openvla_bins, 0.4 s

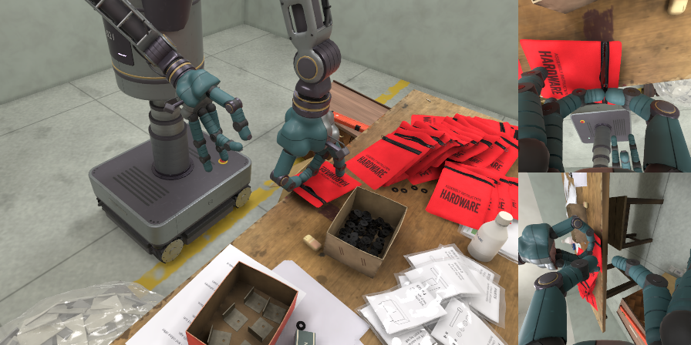R -57 -97 1037, 66 74 -9, -41 46 78, 29, tips 0 -30 232, 37 164 207, 0 28 235, -37 164 206. L 110 26 994, -3 74 67, -76 42 -49, 0, tips 0 16 209, 37 -125 232, 0 -12 211, -37 -125 233. Camera 691, 5 -76 -65

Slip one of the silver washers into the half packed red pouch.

127 128 128 128 128 128 37 128 128 128 128 128 128 128 128 128 128 128 128 125 140 135 140 148 123 0 128 128 128 128 128 128 128 128 128 128 128 128
